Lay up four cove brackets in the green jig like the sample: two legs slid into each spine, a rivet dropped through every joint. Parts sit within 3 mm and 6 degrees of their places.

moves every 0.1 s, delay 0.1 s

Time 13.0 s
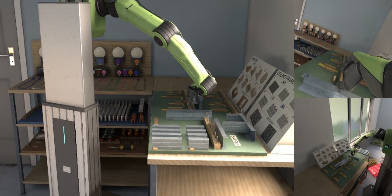C516 R553625637479589541510460591034t515522624i524571625m506572625r490540566e518538596

R497509485499501494500
R497516488498502492500
R497520496497502490500
R498520501498502489500
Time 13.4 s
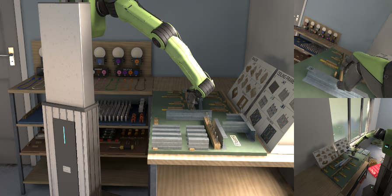C516 R552629632487591540508461592034t515522624i524571625m506572625r490540566e515540594

R498518501498502490500
R499514500498501493500
R499510500498501495500
hold
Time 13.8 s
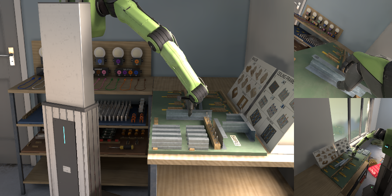C516 R552637632500593537505463593034t515522624i524571625m506572625r490540566e511544593

R499502500500500499500
R500500500
hold
hold
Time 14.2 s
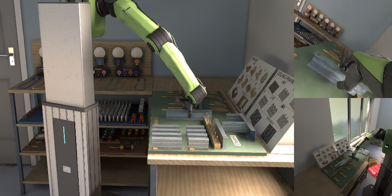C516 R552638632503593536505464593034t515522624i524571625m506572625r490540566e511545593

hold
R500501502t500504500i500495500m500496500
R500501503
R500501503500500499500t500504500i500495500m500496500
R500501503t500503500i500495500m500496500
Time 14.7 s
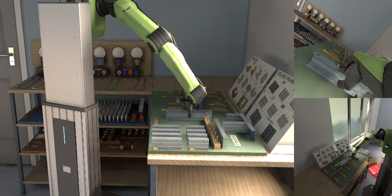C516 R552638633503593536505464593027t515526624i524567625m506568625r490540566e511545593

R499501503t500503500i500495500m500496500
R500501503t500503500i500495500m500496500
R500501504500500499500t500503500i500495500m500496500
R500501504t500504500i500495500m500496500
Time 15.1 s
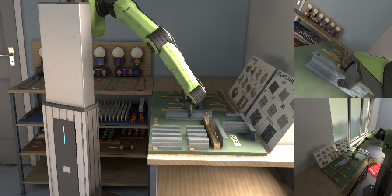C516 R552639634504593536505464593018t515529624i524561625m506563625r490540566e511545593

Ri500495500m500496500
Rt500504500i500495500m500496500
Rt500504500i500495500m500496500
Rt500504500i500494500m500496500
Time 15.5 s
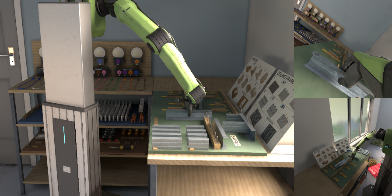C516 R552639635505593536504464593008t515533624i524555626m506558625r490540566e511545593

Rt500504500m500495500
Rt499504500m500495500
Rt499499500m500495500
Rt501508497i498493497m500498498r500500499
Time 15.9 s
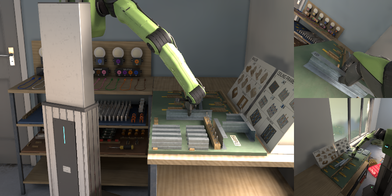C516 R552639635505593536504464593001t515536625i524552626m506553625r490540566e511545593

Rt502518493i497488495m500495496r500500497
Rt503526489i496487494m499492494
Rt503523490i496489495m499491495r500500497
Rr500500497
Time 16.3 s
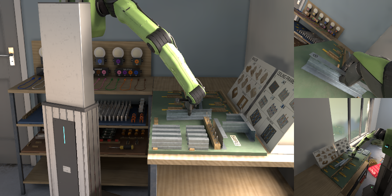C516 R552639635505593536504464593000t514539623i523549625m506552624r490540564e511545593

Ri498487495
Rt504521491r500500497
R500499500501500500500
R500496500502500501500i494488495r500501497
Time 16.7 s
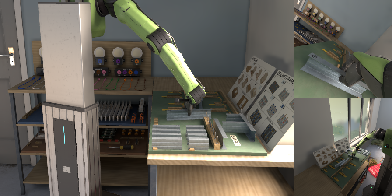C516 R552639635505593536504464593000t515538623i527548625m505552624r490540560e511545593

R500492499504499502500
R501488497506498503500
R501487497508498503500t505523491r500501498
R501488497508499502500
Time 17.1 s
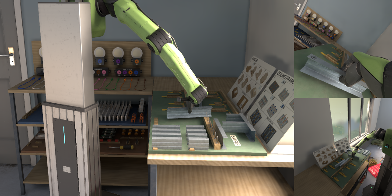C516 R552635635501590543504457590000t514538623i526549625m505552624r490541558e511546594

R500491498506499501500
R499495499503499500500
hold
R500499500i494487494r500501500
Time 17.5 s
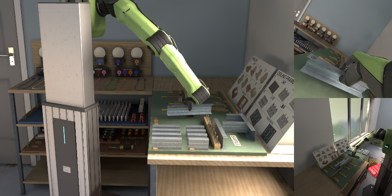C516 R552632634499587550503451587000t514538623i526549625m505552624r490542556e511547595

hold
hold
hold
hold
R507498507499501500500t506523490
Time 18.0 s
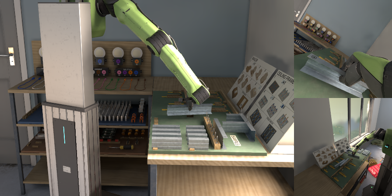C516 R552632634499587550503451587000t515539623i526548625m505552624r490543556e511547595

R517495515497502500500
R528491523494502500500
R535488529492503500500
R538485531492504499500
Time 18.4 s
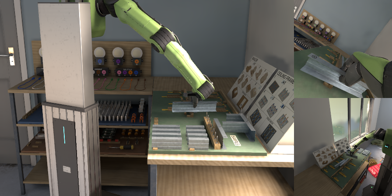C516 R561629641500590544505456590000t515539623i526549625m506552624r490543556e515545597

R539483531491505498500i494486493
R539481529490506497500
R539480528489507496500
R537480526489508495500t506522491i500486494m500492496
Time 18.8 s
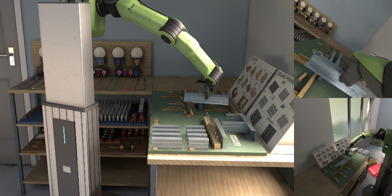C516 R578622653505595531512469594000t515539623i519550625m505551624r490543556e525535602

R534481524488508494500
R530484521488508492500
R526485518488507491500i494485493
R522488515488506491500
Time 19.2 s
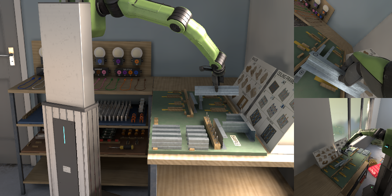C516 R593614662517598512521485597000t517539623i526549625m506552624r490543556e534524609

R518490513488506490500
R514493511488505489500
R510495508488504489500t503521491i499485493
R507496506491505489500
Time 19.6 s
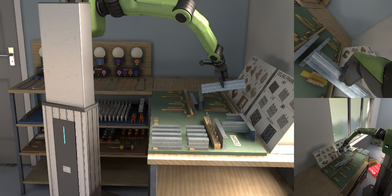C516 R601611667531595492527499596000t516540623i520551626m506551624r490543556e539514617

R505497504495507490500
R504497502501511491500
R504497502506514493500
R504497502509515495500
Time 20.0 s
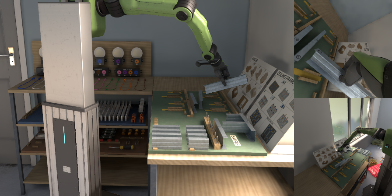C516 R604609668542589483540499592000t516540623i519551625m506551624r490543556e540512618

R505498502510515496500
R506498503510515497500t502521491
R506497503510515497500
R507497503510516497500
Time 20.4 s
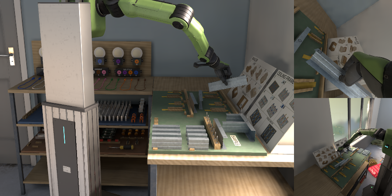C516 R606608669544589486559484579000t516540623i519551625m506551624r490543556e536520612

R506497503510516498500
R506498503509516498500
R507497503509516498500
R507497503509516499500t501520491
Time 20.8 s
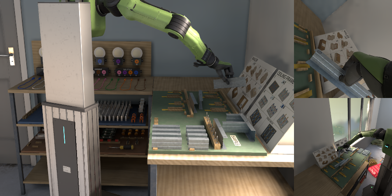C516 R609607670543589488575471559000t516540623i519551625m506551624r490543556e532531610

R507497502509516499500
R507497502509516499500
R506496502509516500500
R505496502509516500500
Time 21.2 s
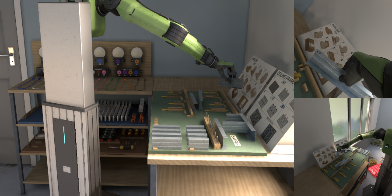C516 R612606670541591490587464535000t515540623i519550625m506551624r490543556e529540612

R505497501508516500500
R505497500508516500500
R504497500508517500500
R502497499508517500500
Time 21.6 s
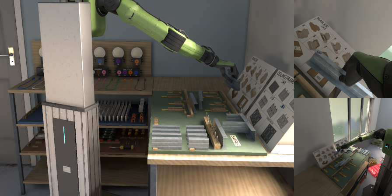C516 R614605671539592492592462512000t515540623i519550625m506551624r490543556e528546616

R501497499507516500500t500520491
R501497499505513500500
R500498499503509500500
R500499499502505500500
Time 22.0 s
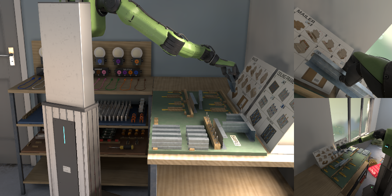C516 R615604671536593493592464484000t515540623i519550625m506551624r490543556e528551621

hold
hold
R499499500
hold
R499504500e500505499
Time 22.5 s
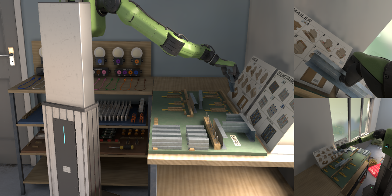C516 R615604670535593493591464481000t514540623i519550625m506551624r490543556e528551622

R500511500e500512500
R500519500t500520492e500519501
R500525501e499523501
R500528501e499526502
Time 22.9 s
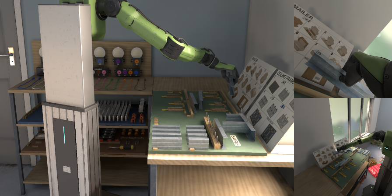C516 R615610670535593493591464481000t514540623i519550625m506551624r490543556e528556622

R500525501e499524501
R499522501e500522500
R499521501e500522500
R500522501e500522500
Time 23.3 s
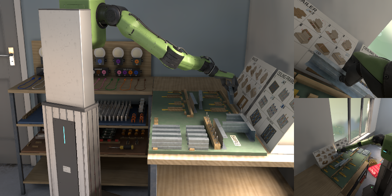C516 R615621670535593493592464482000t514540623i519550625m506551624r490543556e528567622

R500521501e500522500
R499516501e501519499
R499508500e501510499
hold
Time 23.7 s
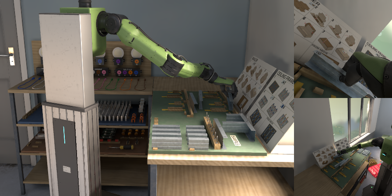C516 R615629670535593493591464482000t514540623i519550625m506551624r490543556e528576622

Rt499520492m499491495
hold
R500500500
hold
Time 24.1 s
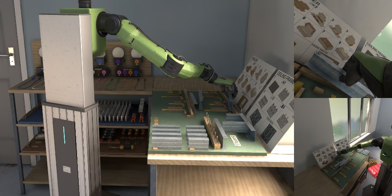C516 R614629670536593493591464481000t514540623i519550625m506551624r490543556e528576622

hold
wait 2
R499500500498497500500
R498501499496493500500
R498501499495492500500
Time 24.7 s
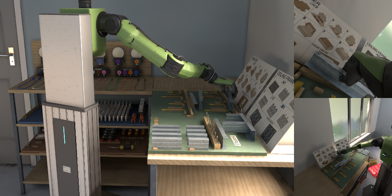C516 R615629670536593493592464483000t514540623i519550625m506551624r490543556e528576622

R498503500495492500500
R499511501497495502500
R501519500499498503500
R503517500500500503500
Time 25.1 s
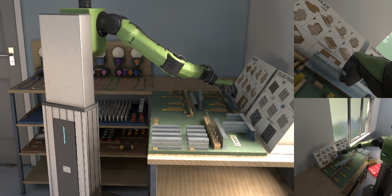C516 R614631670536593490593464496000t514540623i519550625m506551624r490543556e527576620

R504510500
R502507500501500501500
R501507500501500501500
R500507500500500501500
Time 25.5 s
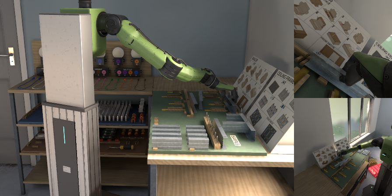C516 R615637670532594491594467496000t514540623i519550625m506551624r490543556e526580623

R500507500500500501500
hold
hold
hold
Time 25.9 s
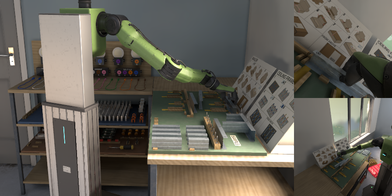C516 R615639670531595491595468495000t514540623i519551625m506551624r490543556e526581625

Rt498519492
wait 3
R500500500
hold
hold
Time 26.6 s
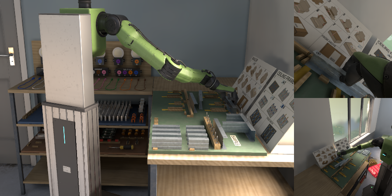C516 R615639670531595491595468495000t513540623i519550625m506551624r490543556e526581625

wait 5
R500501500t499514494i501489495m499493496
Rt499504499i501497499m500498499
Rt500499500i499501500m500501500
Rt500498500i498502500m500502500
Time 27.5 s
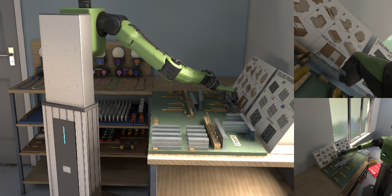C516 R615639670531595491595468495000t514539623i521551625m506552624r490543556e526581625

R499501500t500497500i499503500m500503500
Rt500496500i499505500m500505500
R498500499t501486500i500518499m500514500r500498504
R498500500t501488501i502520500m500514501r500499505
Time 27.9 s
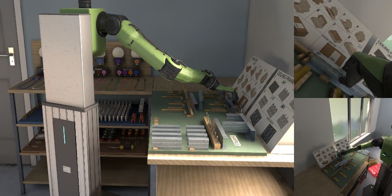C516 R615640670531595491595469495006t514535623i519556625m506557624r490543556e526581624

R497499501t501492501i503514500r500499505
R497499501i503503500r500499505
R497499500i502498500r500499505
R497499500i502498500
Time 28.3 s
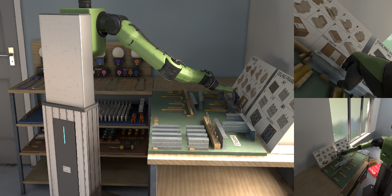C516 R614640670531595491595468495031t515524624i522572625m506569625r490541562e525581624

R497498500499500500500
R498497500
R499494501499500499500
R499490501
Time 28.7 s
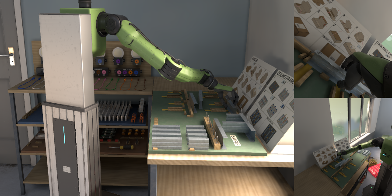C516 R613638670531594490595468496030t515524625i524570625m506569625r490541566e525580623

R499485500498501498500
R499481500497501497500
R498480500495505499500
R496483500493509502500
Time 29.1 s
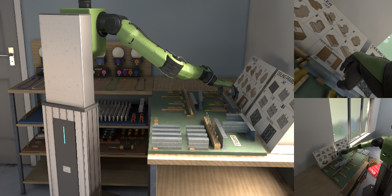C516 R613632670534593486594465495030t515524625i524570625m506569625r490541566e527577621

R492489503493512505500
R487495506493513509500
R483499510494512512500
R480500515495510514500
